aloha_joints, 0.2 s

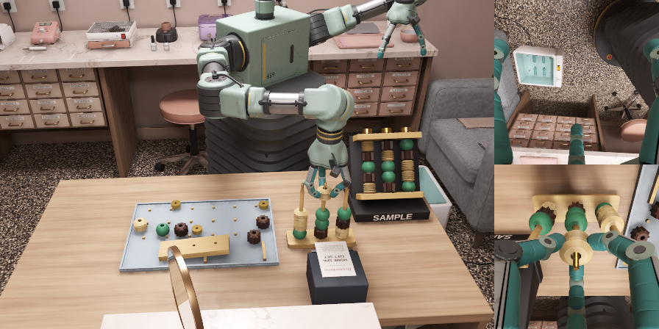R joints 97 39 -92 76 -124 115 -25, 583 -279 167, 0 0 -100, -92 -40 0, 27, tips 0 -22 145, 18 11 145, -18 11 145. L joints 120 58 -81 118 -115 145 -80, 351 286 339, 0 0 -100, 0 -100 0, 142, tips 0 82 147, 71 -41 147, -71 -41 147. Torso joints 323. Base. Camera 1208 -1007 859, -66 52 -54, 62 78 -2
[2.098, 1.013, -1.413, 2.065, -2.013, 2.527, -1.392, 1.00, 0.000, 0.082, 0.147, 0.071, -0.041, 0.147, -0.071, -0.041, 0.147, 1.693, 0.680, -1.599, 1.330, -2.161, 2.014, -0.429, 0.19, 0.000, -0.022, 0.145, 0.018, 0.011, 0.145, -0.018, 0.011, 0.145, 0.323, 0.000, 0.000, 0.000]

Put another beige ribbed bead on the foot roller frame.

[2.098, 1.013, -1.413, 2.065, -2.013, 2.527, -1.392, 1.00, 0.000, 0.082, 0.147, 0.071, -0.041, 0.147, -0.071, -0.041, 0.147, 1.627, 0.688, -1.586, 1.347, -2.171, 1.951, -0.389, 0.09, 0.000, 0.003, 0.131, -0.014, -0.007, 0.122, 0.012, -0.008, 0.123, 0.323, 0.000, 0.000, 0.000]
